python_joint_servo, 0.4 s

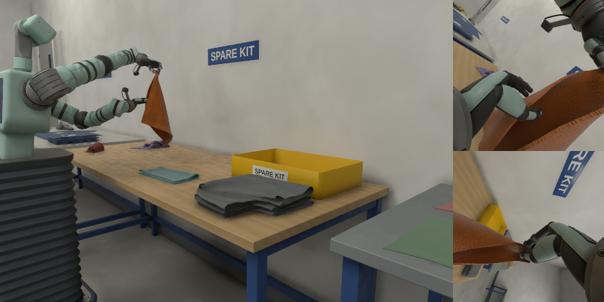R joints 122 6 -89 18 106 -151 86, 593 -127 473, -31 -77 -55, 88 -46 15, 0, tips 13 32 105, 19 42 106, 3 37 105. L joints 70 1 -56 84 93 125 -58, 573 -78 339, 94 -32 12, -32 -95 0, 37, tips 13 -15 104, 18 -64 106, 4 -64 105. Torso joints 254. Base. Camera -321 -1569 349, 68 71 -16, 72 -69 0
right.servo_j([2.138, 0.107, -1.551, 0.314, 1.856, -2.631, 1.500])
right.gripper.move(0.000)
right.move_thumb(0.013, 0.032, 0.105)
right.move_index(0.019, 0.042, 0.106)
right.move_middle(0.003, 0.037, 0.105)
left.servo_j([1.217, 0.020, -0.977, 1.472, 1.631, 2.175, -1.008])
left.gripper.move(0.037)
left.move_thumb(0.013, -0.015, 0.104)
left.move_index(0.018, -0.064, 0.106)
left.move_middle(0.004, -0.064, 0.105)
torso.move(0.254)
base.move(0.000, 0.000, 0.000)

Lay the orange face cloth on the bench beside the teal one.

right.servo_j([2.137, 0.107, -1.551, 0.314, 1.857, -2.632, 1.502])
right.move_thumb(0.017, 0.064, 0.089)
right.move_index(0.015, 0.020, 0.094)
right.move_middle(0.004, 0.029, 0.099)
left.servo_j([1.167, 0.047, -1.017, 1.504, 1.604, 2.189, -0.984])
left.gripper.move(0.000)
left.move_thumb(0.016, -0.045, 0.095)
left.move_index(0.017, -0.045, 0.100)
left.move_middle(0.004, -0.054, 0.102)
